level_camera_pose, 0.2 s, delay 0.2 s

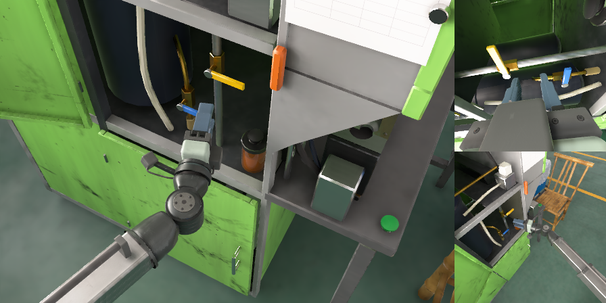R -46 815 650, 15 -1 99, 0 100 0, 38. Camera 1805, 0 82 57, 100 0 0
R488704412515499599500600500038

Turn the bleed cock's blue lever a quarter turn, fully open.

R480721419515500599500600500038
